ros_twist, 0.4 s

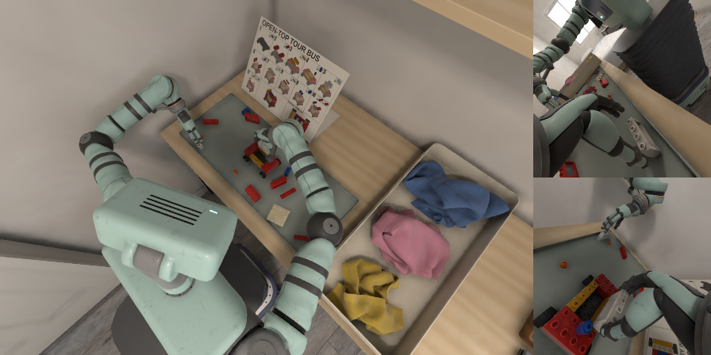R 519 213 97, 1 -1 -100, 1 100 0, 58, tips 13 5 105, 20 76 105, 6 76 105. L 365 465 69, 0 0 -100, 5 100 0, 74, tips 12 4 105, 20 -82 105, 5 -82 106. Base. Camera 227 -146 897, 24 31 -92, 72 -69 -4

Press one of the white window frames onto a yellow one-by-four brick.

right_twist: {linear: {x: 0.000, y: -0.001, z: -0.012}, angular: {x: 0.00, y: 0.00, z: 0.00}}
right_gripper: {position: 0.044}
right_thumb: {thumb_x: 0.000, thumb_y: 0.000, thumb_z: 0.000}
right_index: {index_x: 0.000, index_y: 0.000, index_z: 0.000}
right_middle: {middle_x: 0.000, middle_y: 0.000, middle_z: 0.000}
left_twist: {linear: {x: 0.000, y: 0.000, z: 0.000}, angular: {x: 0.00, y: 0.00, z: 0.00}}
left_gripper: {position: 0.074}
left_thumb: {thumb_x: 0.000, thumb_y: 0.000, thumb_z: 0.000}
left_index: {index_x: 0.000, index_y: 0.000, index_z: 0.000}
left_middle: {middle_x: 0.000, middle_y: 0.000, middle_z: 0.000}
cmd_vel: {linear: {x: 0.000, y: 0.000}, angular: {z: 0.000}}
